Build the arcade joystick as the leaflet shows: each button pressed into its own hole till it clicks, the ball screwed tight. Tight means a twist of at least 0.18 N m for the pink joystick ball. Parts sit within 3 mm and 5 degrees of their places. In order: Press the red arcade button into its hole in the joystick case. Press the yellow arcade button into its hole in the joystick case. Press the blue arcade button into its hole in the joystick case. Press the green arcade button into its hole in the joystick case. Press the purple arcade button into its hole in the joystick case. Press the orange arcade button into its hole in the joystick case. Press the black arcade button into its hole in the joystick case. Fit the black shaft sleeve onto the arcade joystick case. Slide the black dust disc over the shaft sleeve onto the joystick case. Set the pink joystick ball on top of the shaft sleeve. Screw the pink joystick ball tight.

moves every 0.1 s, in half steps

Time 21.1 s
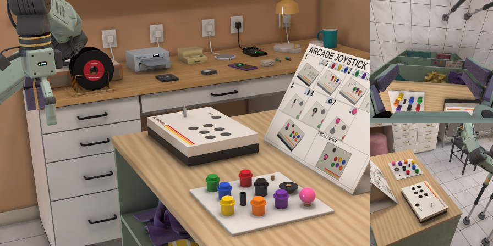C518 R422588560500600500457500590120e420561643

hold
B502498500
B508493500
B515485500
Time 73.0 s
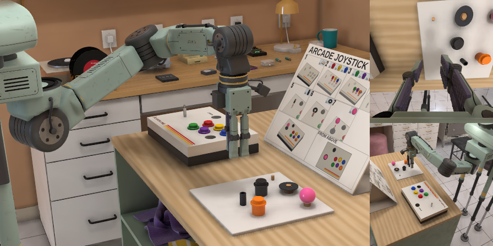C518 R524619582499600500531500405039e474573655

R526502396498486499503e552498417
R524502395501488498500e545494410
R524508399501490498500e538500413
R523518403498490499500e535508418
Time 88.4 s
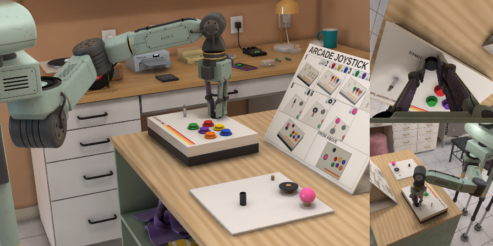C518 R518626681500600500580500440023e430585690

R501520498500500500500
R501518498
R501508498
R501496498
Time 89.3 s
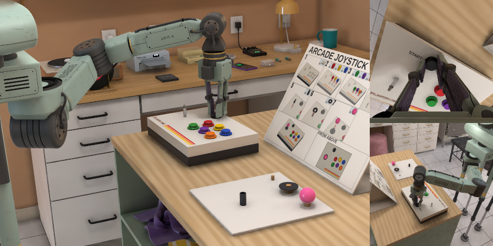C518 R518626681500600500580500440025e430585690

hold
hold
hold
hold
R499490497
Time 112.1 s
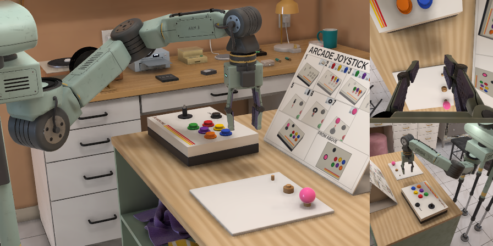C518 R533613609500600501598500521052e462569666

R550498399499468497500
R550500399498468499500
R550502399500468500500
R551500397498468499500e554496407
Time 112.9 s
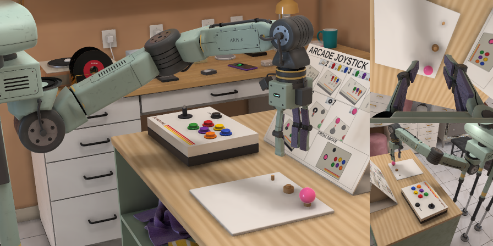C518 R554614566499600500578501563052e487571627

R541544420501482498500e527528416
R532556438499490497500
R522552462
R512534481
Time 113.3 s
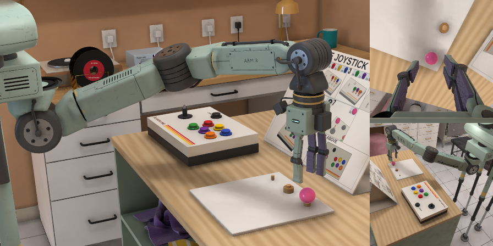C518 R559624554500600500573500568052e492577612

R503514495
hold
R502500501
hold
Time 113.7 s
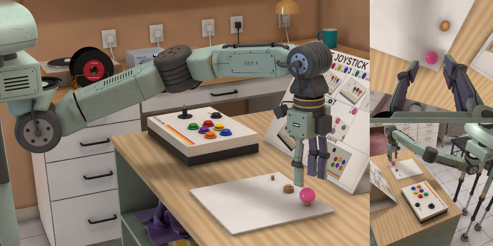C518 R560625554500600500573500568052e492578612

hold
R500512500
R499524502500500500494
R501540503
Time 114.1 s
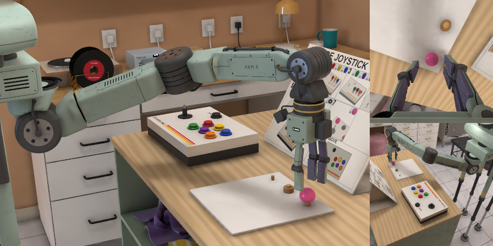C518 R560628554500600500574500568052e493580613

R499544502500500500492
R498542499e502512508
R500532500
hold
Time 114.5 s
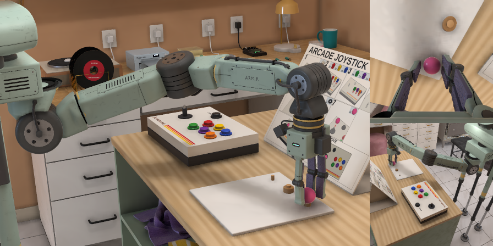C518 R560636554500600500574500568044e493583615

R501504503
hold
R500500500500500500460
R500500500500500500460
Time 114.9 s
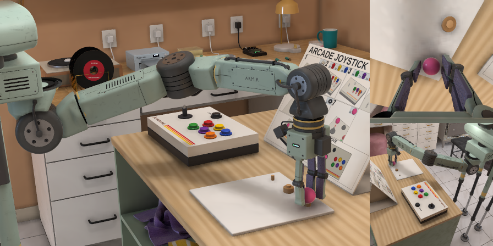C518 R560637554500600500574500568041e493583615

R500500500500500500460
R500500500500500500462
hold
hold
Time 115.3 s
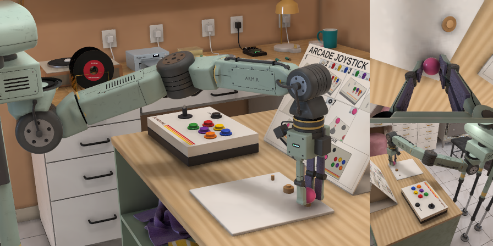C518 R560637554500600500574500568032e493583615

hold
hold
hold
hold
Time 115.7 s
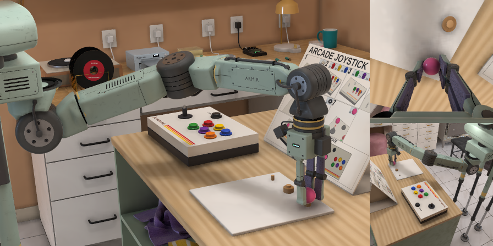C518 R560637554500600500574500568031e493583615

R500482500
R500460500
R500430500
R499410502500498500500e490460479
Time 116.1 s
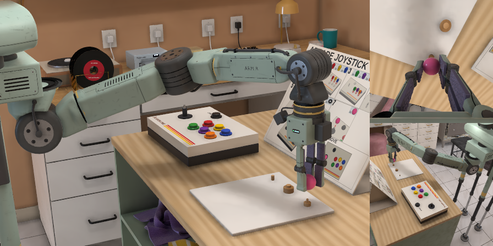C518 R560626554500600500573500568031e493580614

R492400516500494500500e484452492
R481408533500490500500e481452514
R469440563500482500500e476462561
R457474586499474502500e470470597
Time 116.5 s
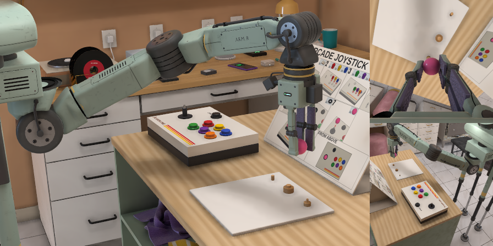C518 R556611561501600500568499573031e488570618

R453494600499470502500
R450500601501468503500e467502609
R451500599501470503500e462506601
R452502602501470503500e451500597
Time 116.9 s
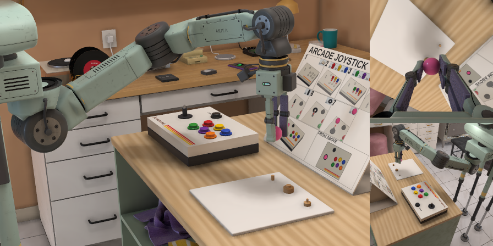C518 R545610584501600500548499588031e480569641

R451502604501468503500e442494591
R451502599501468503500
R451502599499470502500e445516583
R450502601499470502500e442522581
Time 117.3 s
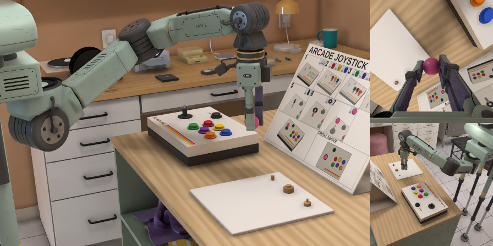C518 R534610605501600500528500596031e468569660

R452502602499468502500e434512572
R451500604501468503500e426502565
R450500601501470503500e423502558
R451500599502470501500e422502552
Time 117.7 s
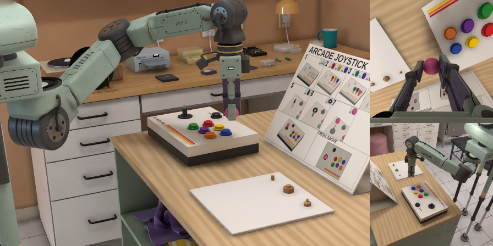C518 R525610624501600500508500600031e453570674

R451502599500470500500e421504547
R451502599499470502500e421506542
R452500602499468502500e423506536
R452500602502468501500e421504531
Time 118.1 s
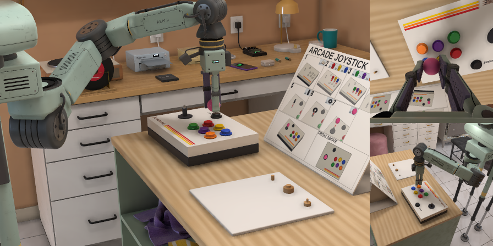C518 R515610645501600499486501599031e436572683

R450500601502468501500e423504525
R451500599502470501500e428506521
R452500598500470500500e433506517
R452500602500470500500e435506513
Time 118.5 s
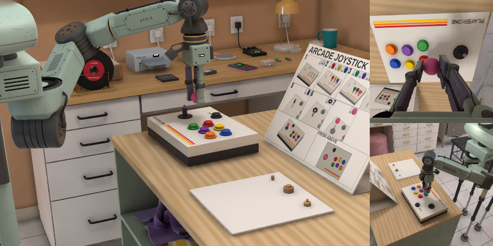C518 R503610669501600500461501592031e420573688

R452502598500470500500e440506509
R456504588502474501500e447504505
R470516562502482501500e462496500
R484526533502490501500e477496499
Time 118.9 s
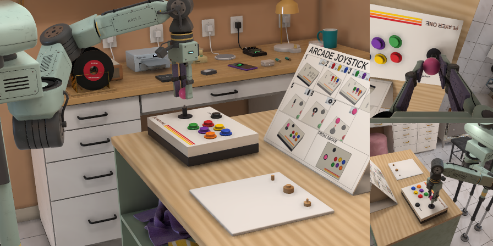C518 R495613684500600500447501585031e408574689

R495520511
hold
R500500500
hold
R500502500
R502506501
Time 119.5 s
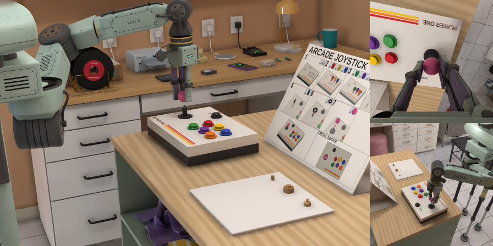C518 R495615685500600500446500584031e407574689

R502512501
R502514501
R500514500
R501514498
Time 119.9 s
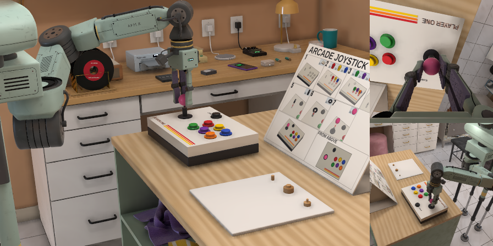C518 R495617685500600500446500584031e407575690

R500512500500506500500
R500508500500544500500e501516506
R500504500498584499500e506526509
R500504500499606502500
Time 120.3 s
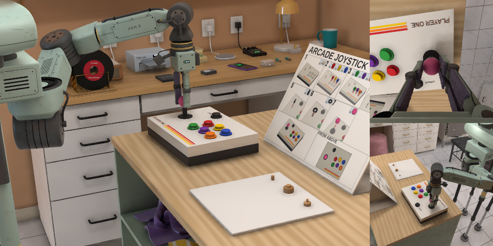C518 R495618685500600500482500598031e407578691

R500504500500610500500e504516505
R500504500498610499500e497500501
R502504501500610500500e501508503
R502504501500608500500e500500500
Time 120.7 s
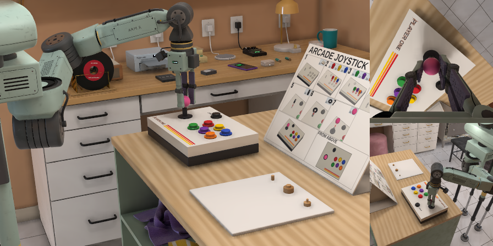C518 R495618685500600500558500582031e408581691

R502504501500610500500e500500500
R502504501500610500500e502504501
R502504501500610500500e500500500
R503504502500610500500e502504501
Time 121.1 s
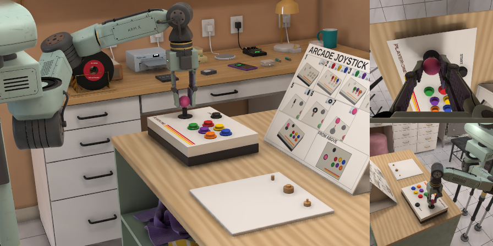C518 R495618685500600500598500517031e408580691

R503504502500610500500e500500500
R503504502500612500500e503498499
R503504502500610500500e505510503
R503504502500610500500e503498499
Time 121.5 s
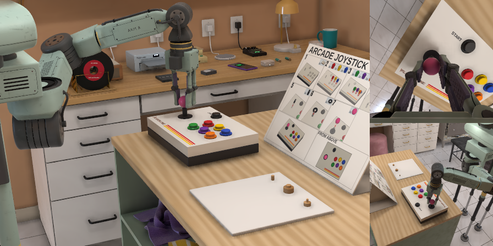C518 R495618685500600500582500442031e408581692

R504504500500610500500e503498499
R504504500500612500500e507514504
R504504500500604500500e510524506
R504504500500566500500
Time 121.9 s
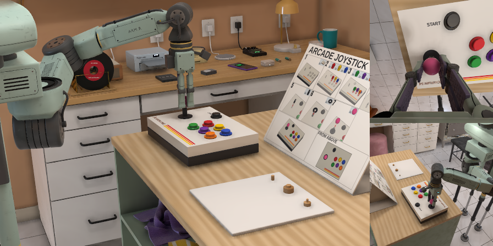C518 R495618685500600500528500404031e408583692

hold
hold
hold
R506504499500500500511
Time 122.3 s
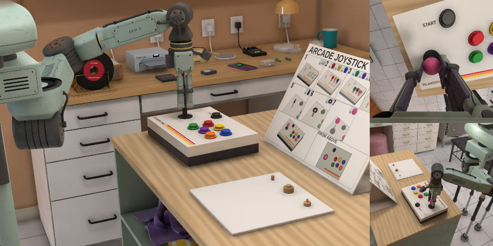C518 R495618685500600500516500401032e409584692

hold
R503502499
hold
R499498502500476500500
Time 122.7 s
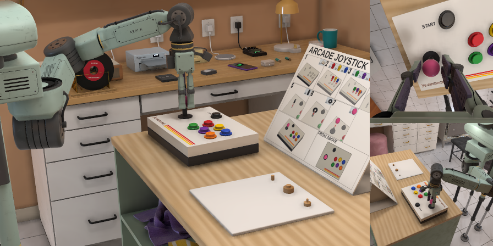C518 R495619685500600500517500402042e409584692

R500500500500434500500e493482496
R500500500500402500500
R500500500500390500500e488466490
R500502500500388500500
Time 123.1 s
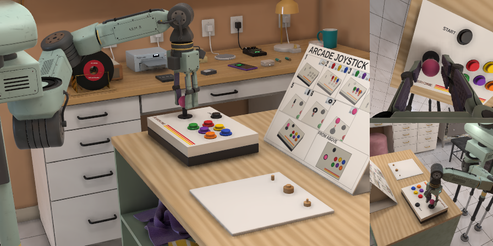C518 R495619685500600500577500436042e408579691

R500500500500388500500e490464486
R500500500500390500500
R500498500500388500500e492466486
R500500500500390500500e496488495
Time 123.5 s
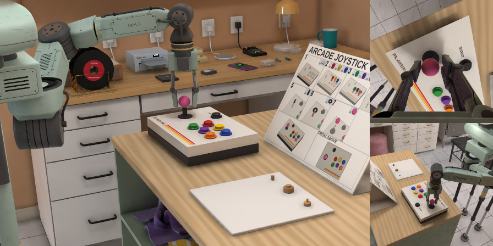C518 R495619685500600500599500511042e406572688

R500500500500388500500
R500500500500388500500e501508503
R500498500500390500500
R500500500500390500500e501504503
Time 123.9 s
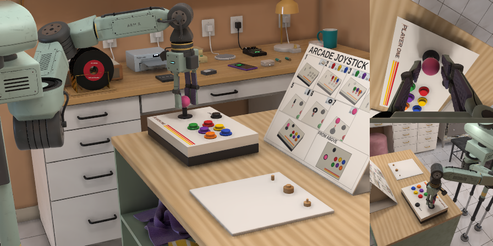C518 R495619685500600500561500579042e406572688

R499500502500388500500
R500502500500390500500e501506503
R500500500500388500500
R501500498500388500500e500500500
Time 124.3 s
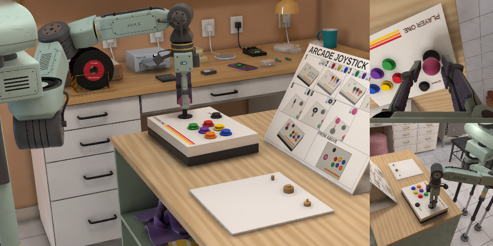C518 R495619685500600500485500599042e406572688

R500500500500388500500e500500500
R500500500498390499500e501506503
R500500500500390500500e499506502
R500500500500386500500
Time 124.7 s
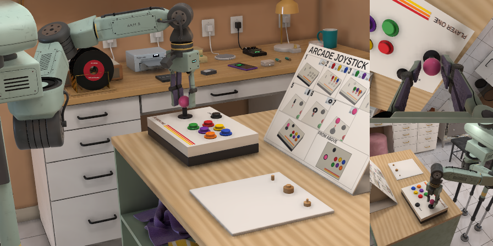C518 R495619685500600500418500558042e406572688

R500500500500390500500e500500500
R499500502500388500500
R500500500500388500500e499504502
R500500500500390500500
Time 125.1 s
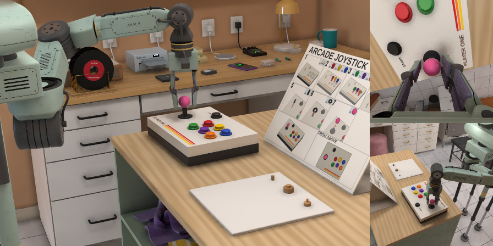C518 R495619685500600500402500480042e406572688

R500500500498388499500e501508503
R500500500500390500500
R500500500500390500500
R500500500500414500500
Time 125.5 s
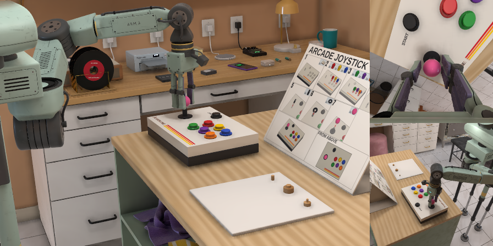C518 R495619685500600500445500417042e406570687

R500500500500456500500
R500500500500488500500
hold
R498500499500500500460
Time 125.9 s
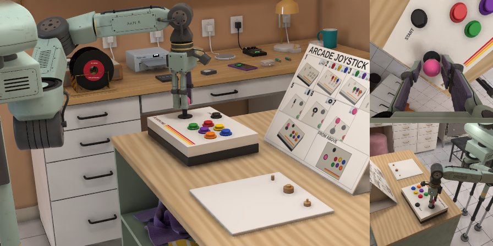C518 R495619685500600500454500411042e406569687

R500500500500500500460
R500500500500500500460
R500500500500502500462
hold
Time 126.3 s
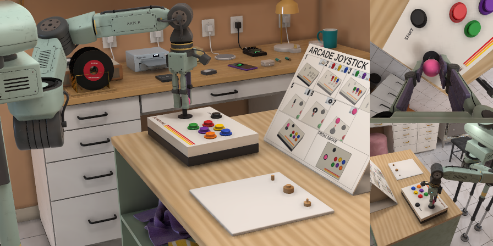C518 R495619685500600500454500411032e405569687

R500500500500500500500
hold
hold
R500500500500524500500
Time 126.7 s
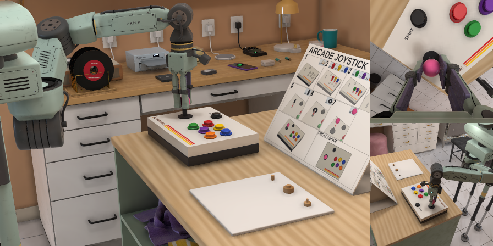C518 R495619685500600500453500412032e406569687

R500500500500568500500
R500500500500600500500e506534516
R500500500500612500500
R501500503500612500500e508534514
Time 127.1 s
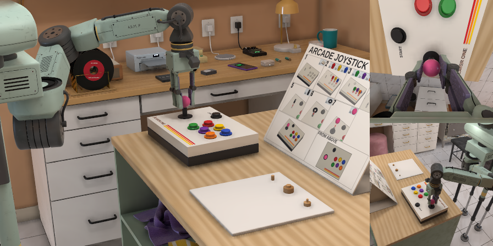C518 R495619685500600500407500464032e407575690

R501500503500610500500
R501500503500610500500e510532511
R502500501500612500500e504516505
R503500502500610500500e501498498
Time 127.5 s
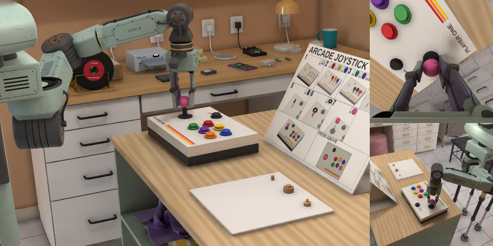C518 R495619685500600500410500543032e408581692

R503500502500610500500e502504501
R503500502500610500500e501494498
R503500502500614500500e500498500
R503500502501612498500e500500500
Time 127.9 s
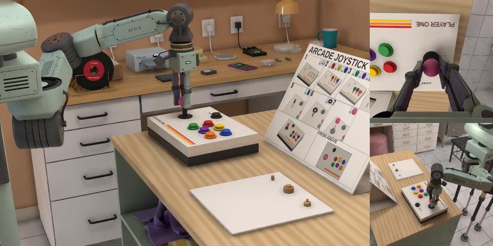C518 R495619685499600500469500595032e408581692

R505500503501610498500e501496498
R506500502498612499500e502504501
R504500500499610497500e500498500
R504500500499612497500e500498500
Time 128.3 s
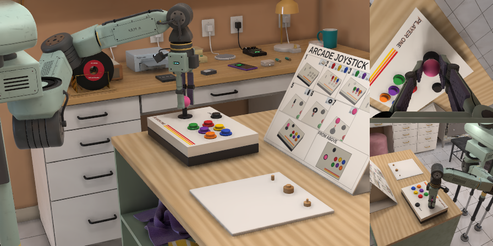C518 R495619685500600500547500588032e408581692

R506500499498612499500e501498498
R506500499500612500500e501496498
R506500499498612499500e503506502
R504500498498612499500e503498499
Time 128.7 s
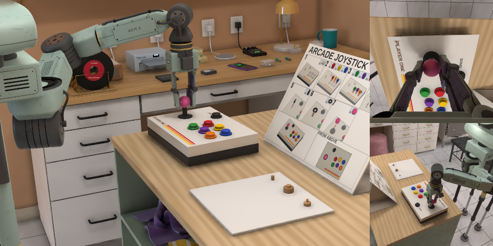C518 R495619686500600500596500527032e408581692

R504498498500614500500e503498499
R504498498500612500500e503506502
R504498498500614500500e503498499
R502498497500612500500e503498499
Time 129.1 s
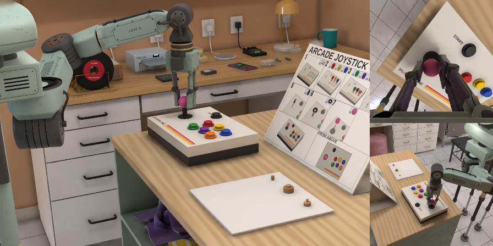C518 R495619686500600500590500457032e408581692

R502498497500612500500e500500500
R502498497500614500500e501496498
R501498498500610500500e502504501
R501498498500588500500
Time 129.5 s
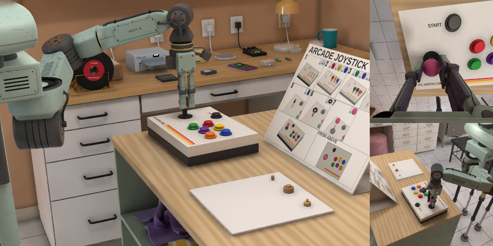C518 R495619685500600500523500403032e408582692

R501498498500544500500
hold
hold
R500498500500500500510
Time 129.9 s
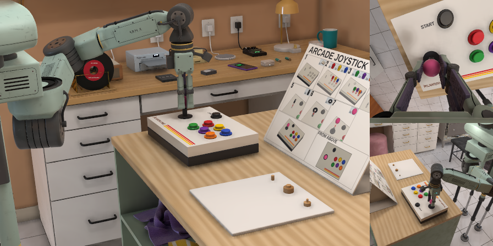C518 R495619685500600500512500401032e409583692

hold
hold
hold
R500500500500492500500
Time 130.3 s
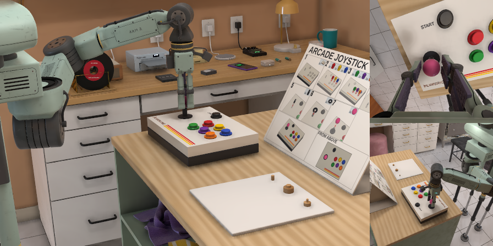C518 R495619685500600500511500401042e409583692

R500500500500454500500e496484495
R500500500500414500500e491472492
R500500500500392500500e490466489
R498500499500388500500e489466488
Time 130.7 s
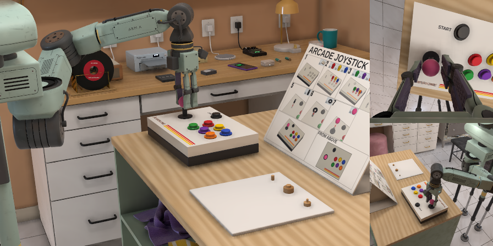C518 R495619685500600500566500425042e408579691

R500500500500386500500e490466486
R500500500500386500500e492464486
R500500500498388499500e495482492
R500500500500388500500e497494498
